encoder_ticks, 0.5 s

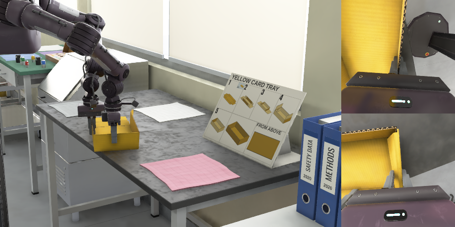R joints 72 35 -111 93 -58 -16 -35, 407 -151 846, 0 1 -100, 3 -100 -1, 21. L joints 68 13 -116 93 -60 -24 81, 323 18 825, 1 0 -100, -100 -3 -1, 2. Torso joints 860. Base. Camera 342 -2146 1523, 14 95 -28, 99 -14 0
2863,2446,782,3110,1385,1861,1646,21,2820,2193,729,3109,1366,1778,2971,2,860,0,0,2048

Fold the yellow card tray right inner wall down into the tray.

2838,2428,770,3066,1409,1862,1630,11,2818,2191,728,3101,1367,1786,2964,0,857,0,0,2048
